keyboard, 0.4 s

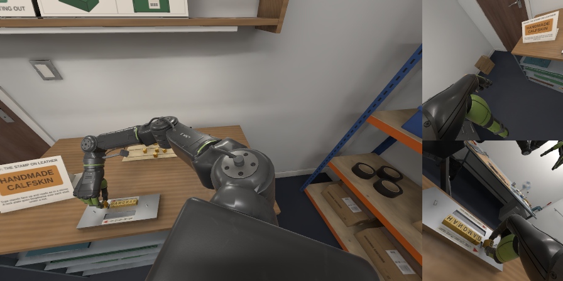R -412 537 237, -6 98 -19, 13 -18 -97, 6, tips 16 31 124, 16 59 126, 7 45 63, -10 42 56, -22 42 51. L -428 211 -302, 0 100 0, 94 0 -34, 96, tips 15 12 123, 21 -106 124, 4 -106 125, -13 -107 122, -28 -104 102. Base. Head -70 42. Camera 595, 0 67 74, 100 0 0

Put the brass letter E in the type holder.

R> d2 f2 w1 l1 x6
